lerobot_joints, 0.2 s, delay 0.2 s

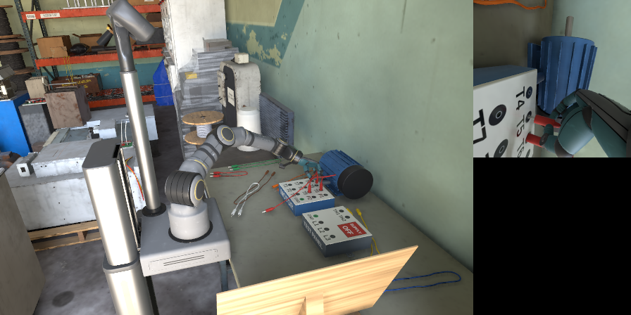R joints -56 68 -40 61 -32 45 39, 622 200 87, 17 -73 -66, 98 18 6, 1, tips 14 28 91, 16 47 92, 6 38 52. Torso joints 585. Base. Camera 38 -936 764, 19 89 -41, 97 -23 -6
{"j1.pos": -56.2, "j2.pos": 68.1, "j3.pos": -39.5, "j4.pos": 60.7, "j5.pos": -31.9, "j6.pos": 44.5, "j7.pos": 39.1, "grip.pos": 2, "thumb_x.pos": 13.8, "thumb_y.pos": 28.4, "thumb_z.pos": 90.6, "index_x.pos": 15.5, "index_y.pos": 46.5, "index_z.pos": 91.7, "middle_x.pos": 5.6, "middle_y.pos": 38.1, "middle_z.pos": 52.3, "t1.pos": 585.4, "forward.pos": 0.0, "left.pos": 0.0, "turn_left.pos": 0.0}

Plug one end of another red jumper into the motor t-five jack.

{"j1.pos": -56.0, "j2.pos": 70.3, "j3.pos": -39.4, "j4.pos": 60.1, "j5.pos": -31.9, "j6.pos": 43.8, "j7.pos": 40.7, "grip.pos": 0, "thumb_x.pos": 18.2, "thumb_y.pos": 50.9, "thumb_z.pos": 75.4, "index_x.pos": 20.6, "index_y.pos": 25.5, "index_z.pos": 75.5, "middle_x.pos": 5.6, "middle_y.pos": 38.1, "middle_z.pos": 52.4, "t1.pos": 585.3, "forward.pos": 0.0, "left.pos": 0.0, "turn_left.pos": 0.0}
